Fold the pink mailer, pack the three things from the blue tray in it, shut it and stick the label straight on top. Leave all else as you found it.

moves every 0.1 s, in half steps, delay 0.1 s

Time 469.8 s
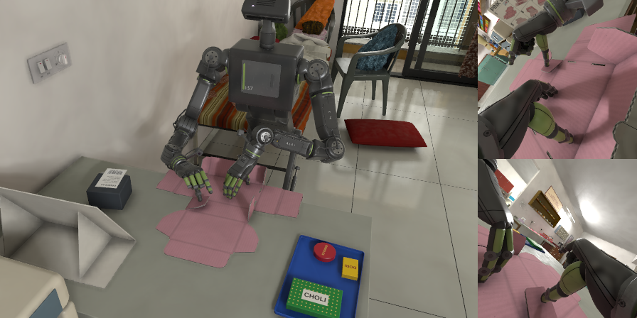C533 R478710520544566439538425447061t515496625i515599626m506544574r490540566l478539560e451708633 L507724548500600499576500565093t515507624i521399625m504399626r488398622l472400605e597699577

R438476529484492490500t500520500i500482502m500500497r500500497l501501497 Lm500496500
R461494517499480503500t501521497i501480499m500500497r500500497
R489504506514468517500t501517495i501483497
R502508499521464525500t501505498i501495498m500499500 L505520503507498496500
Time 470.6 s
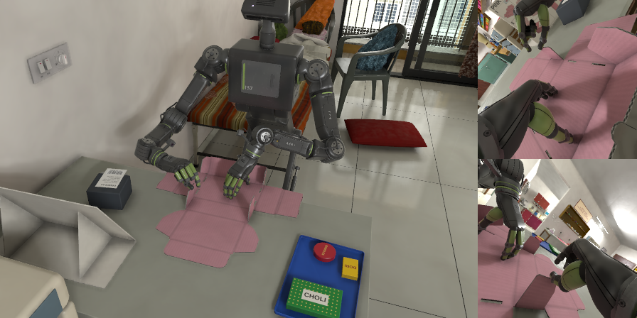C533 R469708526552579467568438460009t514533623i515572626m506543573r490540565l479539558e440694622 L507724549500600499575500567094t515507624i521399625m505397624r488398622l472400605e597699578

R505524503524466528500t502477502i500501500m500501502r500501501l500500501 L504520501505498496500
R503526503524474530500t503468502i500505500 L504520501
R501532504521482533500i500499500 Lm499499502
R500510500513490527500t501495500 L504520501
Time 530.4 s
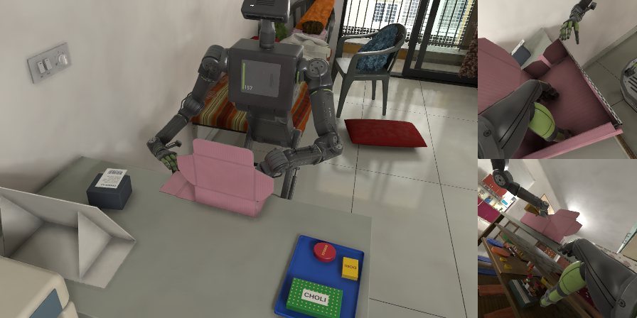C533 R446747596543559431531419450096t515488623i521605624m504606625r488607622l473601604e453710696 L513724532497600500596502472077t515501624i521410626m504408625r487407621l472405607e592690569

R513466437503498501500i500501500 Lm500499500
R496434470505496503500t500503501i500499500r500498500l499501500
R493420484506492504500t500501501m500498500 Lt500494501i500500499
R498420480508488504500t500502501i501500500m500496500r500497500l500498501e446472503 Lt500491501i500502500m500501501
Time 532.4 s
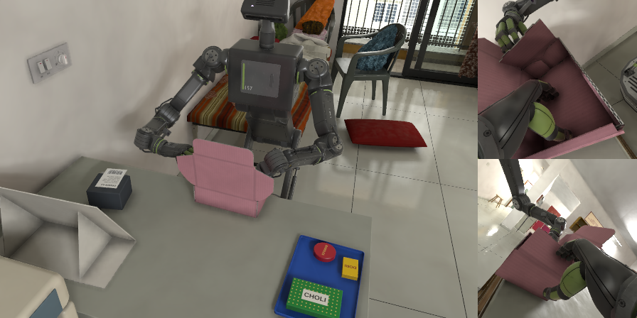C533 R469705547557576470572436473078t515500624i521593626m504593625r487594622l473594608e431696637 L513724532498600500596502471078t515502624i521409626m504408625r487407621l472405607e592690569

R509502495499502503500t500503500i500499500m500497500r500497500l500499501 Lt500494500i500499500
R531514486495508510500t500510501i500496501m500498500 Lm499500500
R551530477489514518500t501521500i500490501m500495500r500496500l500497501 Lt500495501
R549538478487518525500t502531497i499484500m500492499e507516516 Lt500496501
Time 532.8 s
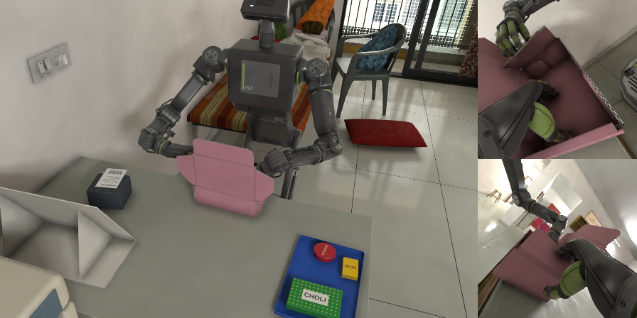C533 R473707545552578465574438472070t515506625i521591626m504591625r487591622l473592608e431697637 L513724532497600500596502471078t516501624i521409626m504407625r487407621l472405607e592690569

R535536484488516529500t502529495i499483499m500490499r500496500l500497501e499508517
R518528492492510528500t499488500i500501499m500499500 Li500499500
R519526494499504523500t500482501i501504500m500500501r500496500l500498500 Lt499495501m501499501
R515524493503502522500t502480501i501506500
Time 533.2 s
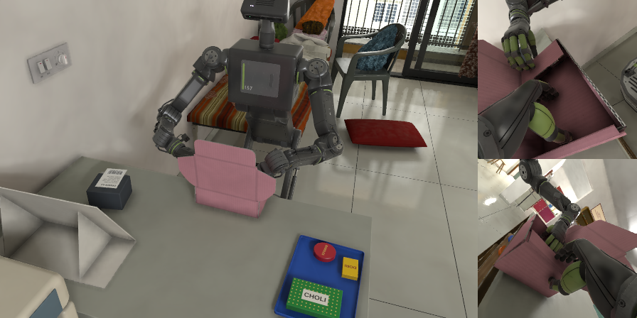C533 R478715542530584455583454469056t514513625i520584625m504585625r487586622l473589609e432699640 L513724532497600500596503472082t515505624i521408626m504408625r487407621l472405607e593690569

R506520494503504522500t501496500i501499500m500497500r500496500l499498500 Lt500491501i500501500
R501520497504502524500t500504500i501496500l500496500 Lt500488501i500503500m500501500
R498518501504502524500t500505500i500501500m500495500r500495500l500494500 Lt500486501i500504500
R498518501504502524500t500504500 Li500503500
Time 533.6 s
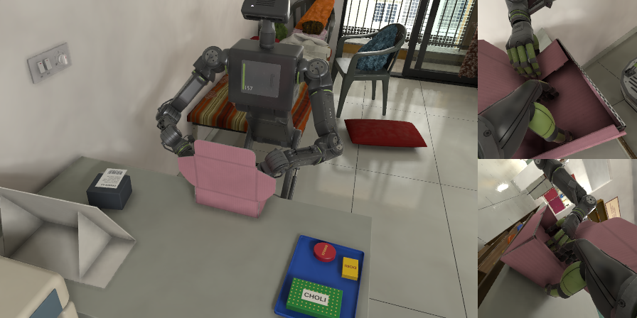C533 R478718542516589456589468467059t515509625i521585625m504582625r487583622l472585609e431697638 L513724532497600500596503472081t516504624i521409626m504407625r487407621l472405607e593690569

R498520501505502522500t500504500m500498500r500495500l500495500 Lt500489501i500501500
R496518501502500520500t500504500m500500499r500496500 Lt500491501m500501500
R492514502500500519500t500504500m500500499r500495500l500495500 Lt499492501i500500501
R492514502501502516500t500504500m500499500r500496500l500496500 Lt499493501
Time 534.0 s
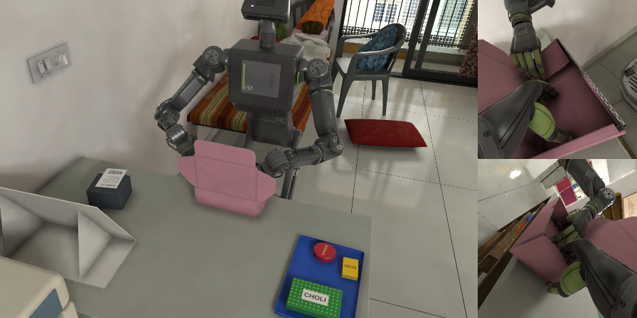C533 R477722542501591458592483466055t515514625i521587625m504582625r487577622l472579609e430696637 L513724532497600500596502472081t516504624i521408625m504407625r487407621l472405607e593690569

R492514502501502516500t500504500m500500501r500499500l500494500 Lt499494501i500499500m500500501
R494508502502500514500t500504500l500496500 Lt499493501i500500499
R494504502504500513500t500509500l500495500 Lt500490501i500501499m500501500
R496504499504500511500t500507499i500496500m500497499r501502500l500508500 Li500501500
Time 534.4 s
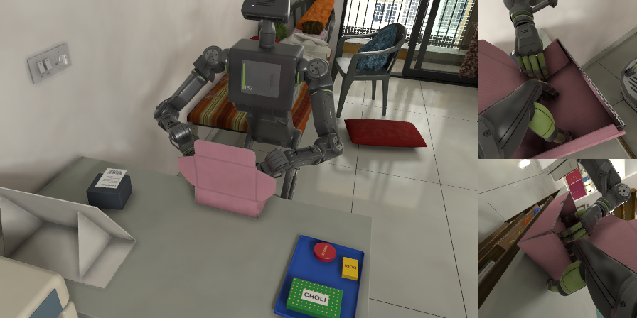C533 R475724543491591459593494465051t515519625i521587625m504582626r487577622l472573609e429695636 L513724532497600500596503472081t516504624i521409625m504408625r487407621l472405607e593690569

R496504499503500510500t501515496i500490500m500494499 Lt500491501
R496502499504500505500t502522492i500485499m500491498 Lt500493501i500499500m500500501
R497500497t502522493i500486499r500498499
Rt501514495i499489499m501494499r500497499 Lt499494501
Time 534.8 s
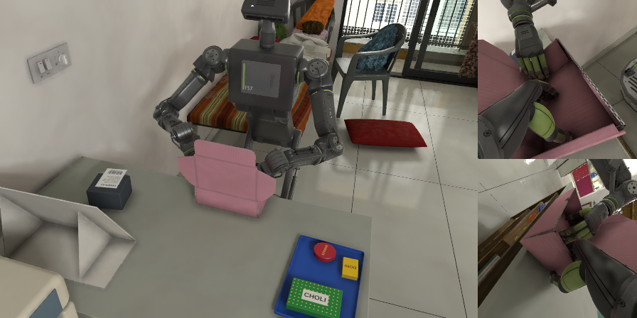C533 R474724543485591461594500465025t517538620i521578625m504577624r488579622l472581609e429694635 L513724532497600500596503472081t516504624i521409625m504408625r487407621l472405607e593690569

R497498497t501513495i499488498m501494499 Li500499500
R496498495t501516494i499483497m500491499r500496500l500499500 Li500499500
R496498493498500501500t501519492i500480496m500487498r500496500l500492500 Lt499494501m500499500
R496496495492502501500t501519492m500487498r500496500l500491500
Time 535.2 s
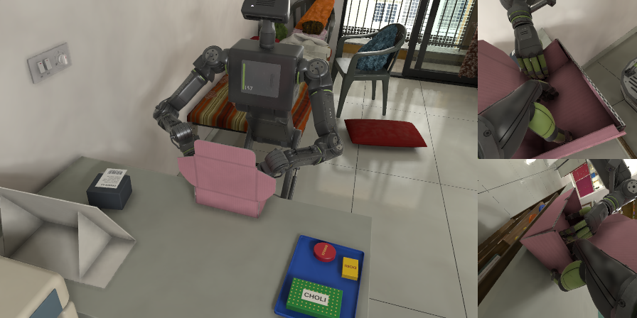C533 R474724543486591461594500465020t517540620i521575625m504574624r488574621l472580609e429693634 L513724532497600500596503472081t516504624i521408625m504408625r487407621l472405607e593690569

R497496499485502499500t501520491i500483496m500488498r500496500l500492500
R502492499480500498500t502519491m500490498r500496500l500495500
R504490501480500498500t501519491i499490497m500491498r500496500l500495500
R506490500480502498500t501519491i499491498m500491498r500496499l501496500
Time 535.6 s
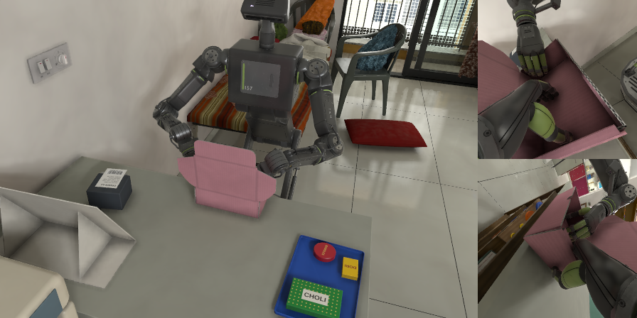C533 R472724543486586452593496465005t517546619i521565624m504566624r488569621l472570609e428695638 L513724532497600500596503472082t516505624i521408625m504409624r487407621l472405607e593690569

R506490498480502498500t502520490i499490497r500497499l501496500
R504490499t502521489m500490496r500497500l501498500
R504490499494500500500t501523488i500490497r500498500
Rm501490496l500498500
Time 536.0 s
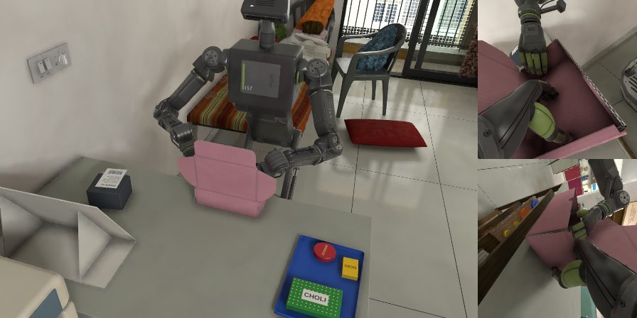C533 R473724543486582445593492465004t518545620i521563624m504565625r488567621l473568609e428697643 L513724532497600500596503472082t516505624i521408625m504409624r487407621l472405607e593690569

Rr500497499
R503494497t501524487l499498500 Lt499494501
R504492494493500498500m500490496
R504492492491498497500
R504492492490498495500t500525486l500497499
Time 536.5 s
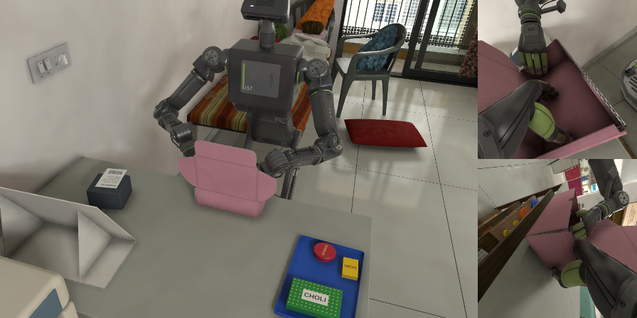C533 R473724542486581444593492465004t518545621i522563624m505565625r488567621l472568610e428697643 L513724532497600500596503472082t516505624i521408625m503409624r487407621l472405607e593690569

R506490492490498495500i499492498
R505488490491498497500
R505488490491498497500l500498500
R504490494491498497500
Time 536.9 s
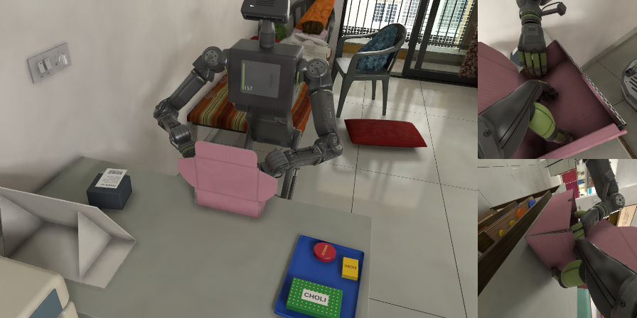C533 R473723541489580441594489467004t518544621i521562624m504564625r488567621l472568609e428697643 L513724532497600500596503472083t516506624i520408625m504409624r487407621l472405607e593690569

R505490496
hold
hold
R506490498491500499500t499527485i499493498
R506490498489502499500
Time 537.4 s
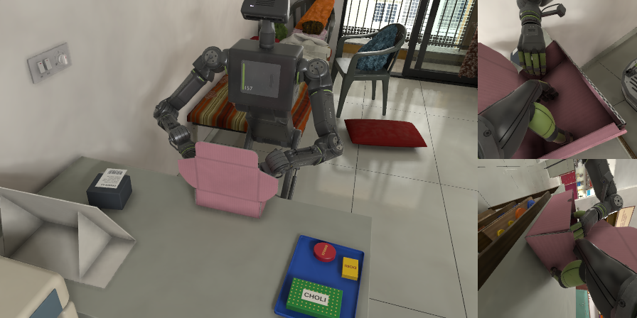C533 R473723540490579439594488468004t518544621i521562624m504564625r488567621l472569609e428697643 L513724532497600500596503472083t516506624i520408625m503409624r487407621l472405607e593690569

R506490498489502497500
R506490498489500497500
R504490499489500499500i500494498
R504490499489502499500
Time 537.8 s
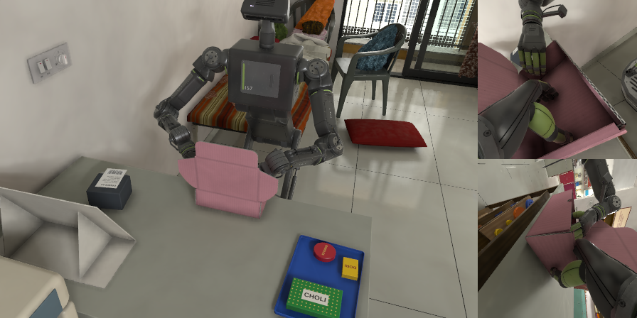C533 R473723540490577437594486468005t518543622i521562624m504564625r488567621l473569609e428697645 L513724532497600500596503472083t516506624i520408625m503409624r487407621l472405607e593690569

R504492499489502499500
hold
Rt498527484
hold
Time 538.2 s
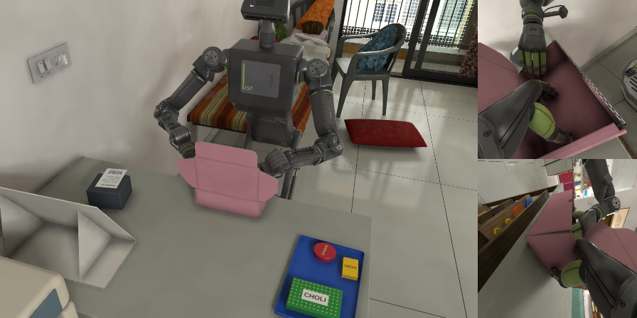C533 R473723541490576436594486468005t518543622i521562624m504564625r488567621l473569609e428698645 L513724532497600500596503472083t516506624i520408625m503409624r487407621l472405607e593690569

R506490498490500501500t497524487i499496499 Lt499492501
R508490498479502513500t497520489i500499499m500493497r500498500
R510490497470504523500t496517492i500501500r500499500
R510500499473504521500t497515493m500494498
R510512499480502515500t497514494i500501501m500495498
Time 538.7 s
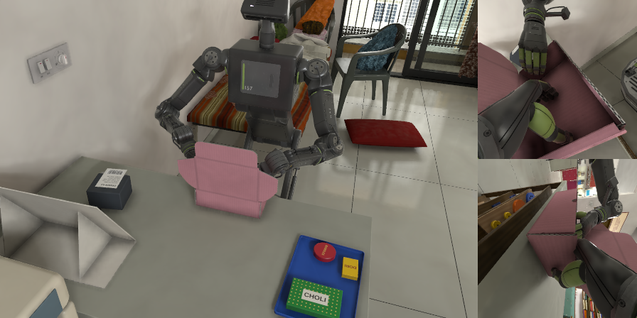C533 R473722540482568429594491468005t516543622i521563624m504564625r488566621l473568609e429699647 L513724532497600500596503472083t516506624i520408625m503408624r487407621l472405607e593690569

R508524499488500508500t498513494 Lt499491501i501500500
R506534500t499513494i499495498m500496499r500499500l500499500 Lt500490501i501501500
R506540500t501511496i499495498m500495499 Lm501500501
R506546500t502510496m500496499r500499500
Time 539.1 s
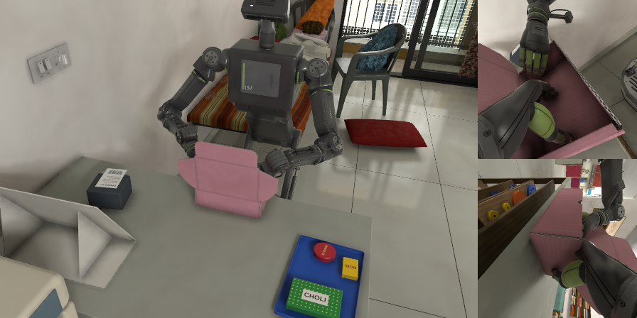C533 R473721539478562424594493467006t515542622i521563625m504563625r488566621l472566609e431701649 L513724532497600499596503472083t515506624i520407625m503408624r487407621l472405607e593690569

R504548501r500499500l500499500
Rt502511496i500499500
Rr500499500
Rl500499500 Lt501491501
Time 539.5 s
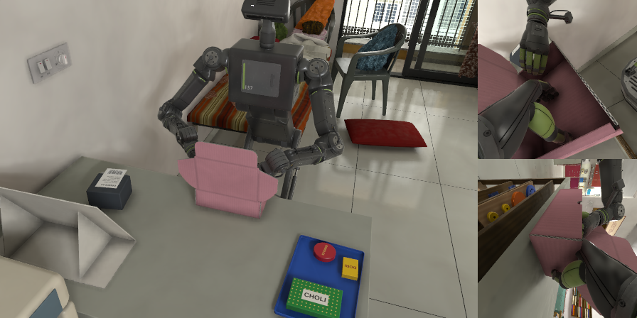C533 R474721540479562425594493467006t514540622i520561624m504562625r488565621l473565609e431701648 L514724532497600499596503472083t514505624i521408625m504407625r487407621l472405607e593690569

R502544499r500499500 Lt501492501
R503534497494496506500 L504518501504496501500
R504520494495494504500 L510512497504492501500i500499500
R503508491494494502500r500499500l500499500 L513504494503490503500t502493501
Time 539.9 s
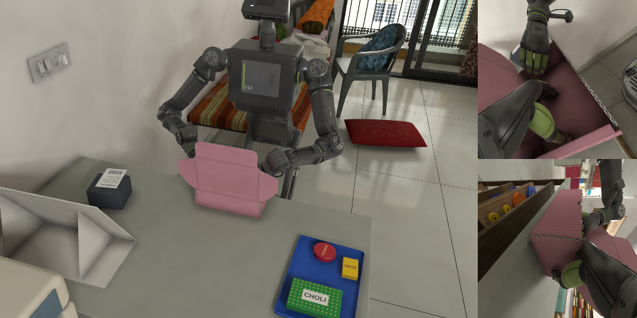C533 R474721539480564425595493469006t514540623i520561624m504561625r488564621l473564609e430700647 L514724532497600500597503475082t513504624i521408625m504406625r487407621l472405607e594690569

R504498486494494502500 L513500487503488501500m500501500
R506496467t502512496i500498499m500496499 L510500465
R509498443m500495498 L508500441t500498500
R508498434496502501500i500497499r500498499 L507500432501502504500
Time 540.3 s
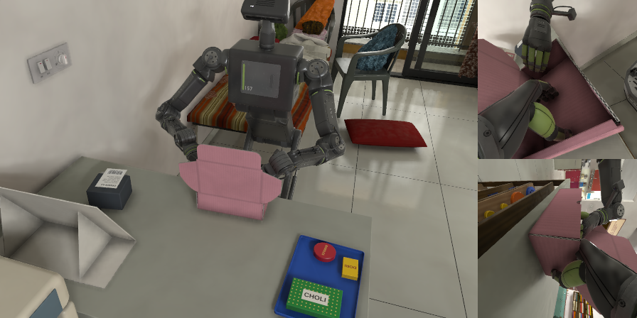C533 R475721531482563424596493471006t515541623i520561624m504562625r488564621l473564609e431699640 L516724524498600501598503480079t517501624i521407625m504407625r487407621l472405607e592688567

R506498460m500494498 L505500456
R503498489 Lt497497500
Rt500512496 Lt497497501
R501498504 L501500504t497496501
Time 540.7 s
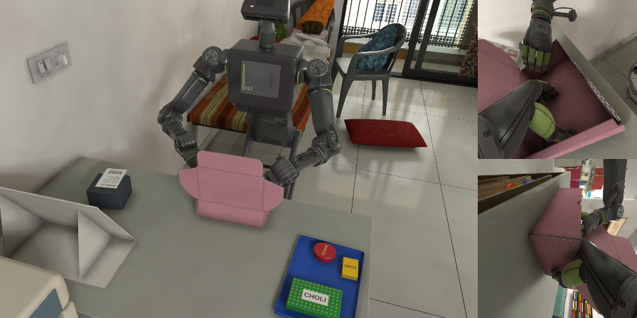C533 R475721526481563424595493470006t515541623i521561624m504562625r488564621l473564609e433698636 L516724518497600501598503479079t516501624i521407625m504407625r487407621l472405607e589685565

Rr500499500l500499500 Lt497496501
R500498500500500500500i500496499 L501498502500500500500
Rm500494498
Rr500498500 Lt498497500
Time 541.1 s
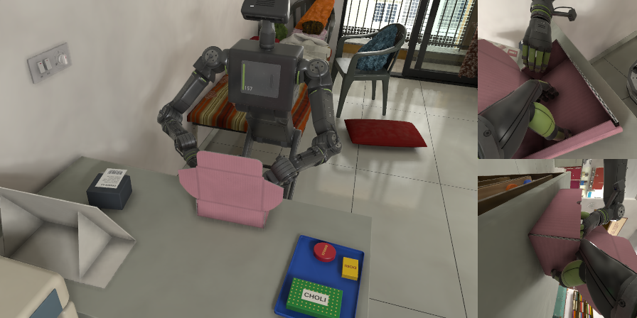C533 R475721526481563425595494470005t515541623i521561624m504562625r488564621l472564609e433698636 L517724519497600501598503479078t514500625i521407625m504407625r487407621l472405607e589685565

Rt500513495 L501498502
Rm500494497 Lt500497500
Rr500497499 Lt501498500
R503496495496500499500 L501500491
R505494484494500500500 L505500477499500503500t501499500
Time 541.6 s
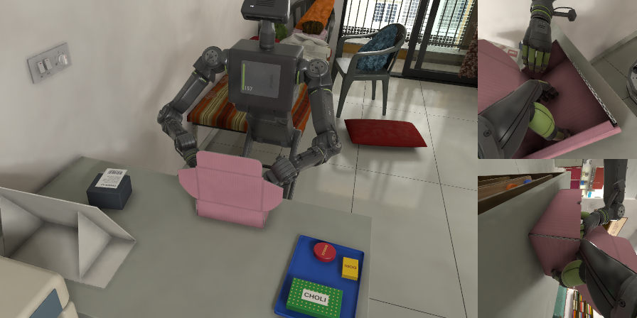C533 R475721525481563425595494470005t515541623i521561624m504562625r487563622l472563609e433698636 L517724518497600501598503479076t514498624i521407625m504407625r487407621l472405607e590685565

R507494464 L507500456t500499500
R509494444 L507502437
R508494441 L507502437t499500500
R505494452 L507502451500502500500t498500500
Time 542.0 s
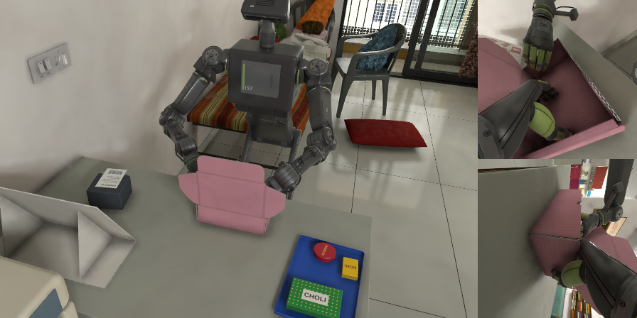C533 R477721514480562424595493470005t515541623i521561624m504562625r487563621l472563609e438696626 L518724506496600501598504479076t517499624i521407625m504407625r487407621l472405607e581677561

R507494462496502499500 L507500458t497500500
R505496469 L506500467
R503496484 L503500484t496501500
Lt496501500
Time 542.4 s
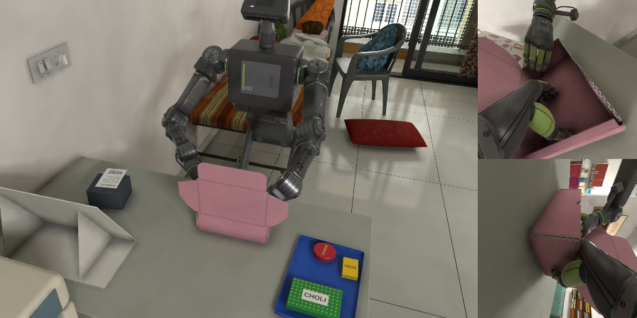C533 R477721507480562424595493469005t515541623i521561624m504562625r487563621l472563609e441694621 L518724499497600501598504478076t516498624i521407625m504407625r487407621l472405607e572668558

Lt496501500
Lt496501500
Rt499513495l500499500
hold
R501496504496498499500
R502494506
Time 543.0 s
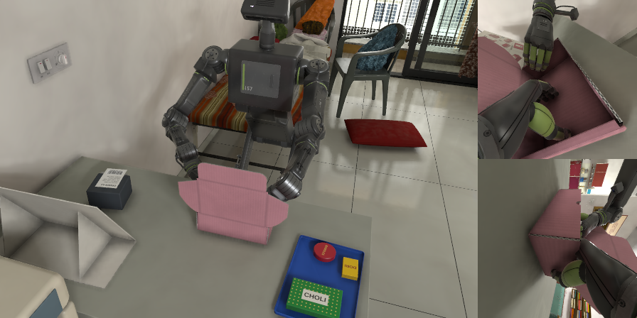C533 R477720507480561424595493469005t515541623i521560624m504562625r487563621l472563609e441694621 L518724498497600501598503478077t514499625i521407625m504407625r487407621l472405607e570666558

hold
Ri500498499l501499500 Lt499501499
Rt498514494 Lm499500500
hold
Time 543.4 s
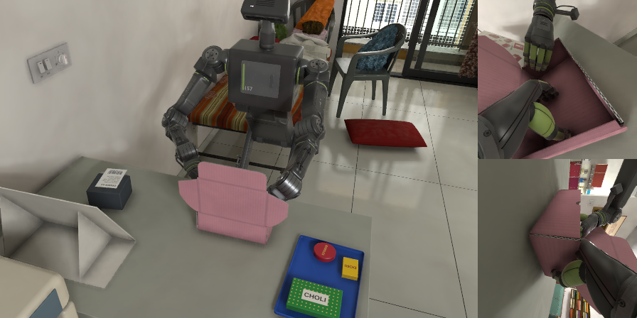C533 R477720508480561423595493470006t515540623i521561624m504562625r487563621l472563609e441694621 L518724498497600501598503478077t514499624i521407625m505407625r487407621l472405607e570666558

R501496502500500500500t499508497i500499500m500496499r500499500l500499500 L504492505
Rt500501500i500499500m500499500r500499500l499500500 L504470505t499501500
Rt500498500i500502500m500502500r500502500l500502500 L503448503
Rt500496500i500504500m500504500r500504500l500503500 L501438504t501500500
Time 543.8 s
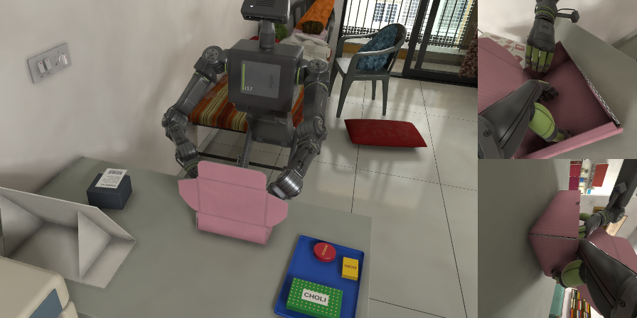C533 R477720507480561424595493469008t514539624i521561624m504562626r487564622l472564610e441694621 L519718498497600501598504478078t514501624i521407625m504407625r487407621l472405607e573667557

R503490503506500498500t500499500i500501500m500501500r500501500l500502500 L499438504
R505474503522500495500t500497500i500502500m500502500r500502500l500503500 L501442504
R509462501534500493500t500488501i500509501m500506500r500507500l500508500 L509444503501496502500i500498500m500499500r500499500
R510458499537502492500t501487500i500507501r500505500 L524452503501488502500
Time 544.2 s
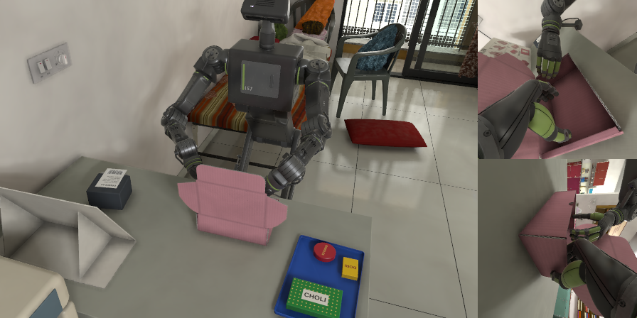C533 R478716508482572433595494468017t514534624i521566624m504566625r487568622l472568610e441689616 L519705499496600501598504479078t514500624i521407625m504407625r487406621l472405607e577664556

R510458499537502492500t501487500i500507501m500507500r500505500l500507500 L544464500500478500500t501502500i500497500m500497500r500497500l500498499
R508458499535502493500i500502501 L563474498500468500500
R505458503537504490500t500493501i500505501m500505500r500505500l500505500 L573482497501462502500t500504500i500497500m500497500r500497500l500497499e585528514
R500458506536508488500t500495500i500504500 L575486497501462502500l500499500e584520519
